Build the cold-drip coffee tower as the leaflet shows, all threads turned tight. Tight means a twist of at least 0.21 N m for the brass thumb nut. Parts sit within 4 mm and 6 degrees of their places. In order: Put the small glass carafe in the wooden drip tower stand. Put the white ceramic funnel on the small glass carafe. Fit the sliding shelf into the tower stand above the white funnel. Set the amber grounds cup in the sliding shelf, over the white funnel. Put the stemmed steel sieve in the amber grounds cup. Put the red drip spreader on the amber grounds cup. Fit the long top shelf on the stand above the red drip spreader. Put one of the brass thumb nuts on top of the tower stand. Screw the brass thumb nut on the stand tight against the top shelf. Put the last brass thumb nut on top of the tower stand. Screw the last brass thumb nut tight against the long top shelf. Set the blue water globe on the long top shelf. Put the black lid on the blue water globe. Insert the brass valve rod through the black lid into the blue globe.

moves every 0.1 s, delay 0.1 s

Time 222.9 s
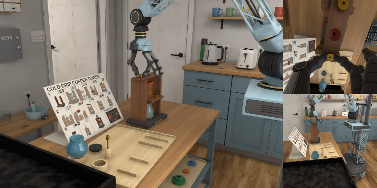C516 R499568579501600499593498462020t500478675i530605670m500522678r470605671e580446516

R500499500500461500500t500495500m500504500
R500499500500455500500t500491500i500508495m500507500r500508495
R501499501500452501500t500493500i500512492m500507500r500512492
R500499501500451501500i500515490m500504500r500513491
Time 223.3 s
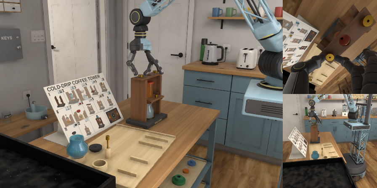C516 R499568579502600500598498520031t500472676i530609668m500527678r470608669e582444521

R500498500500452500500i500511492m500501500r500511492
R500499500500453500500i500507494r500508494
R500500500500454500500i500504497r500506495
R500499500500454500500
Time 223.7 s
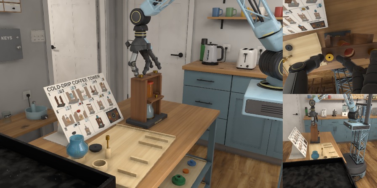C516 R499567579502600501561498579036t500470676i530622659m500529678r470622659e586441528

R500499499500454500500r500502498
R500500500500454501500
R501500500500454501500
R501499500500454500500
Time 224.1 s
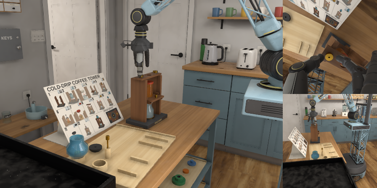C516 R499567579500600502497498600036t500470676i530624657m500529678r470624657e589439534

R500500500500454500500
R499500500499454500500
R500500500499454500500
R500500500500454500500
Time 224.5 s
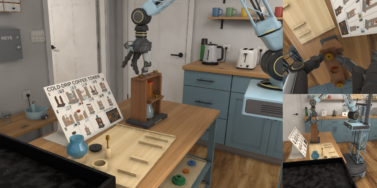C516 R499567579499600502442498581036t500470676i530624657m500529678r470624657e591438540

R501501500500457500500
R500501500500463500500
R500500500500473500500
R500500500500487500500
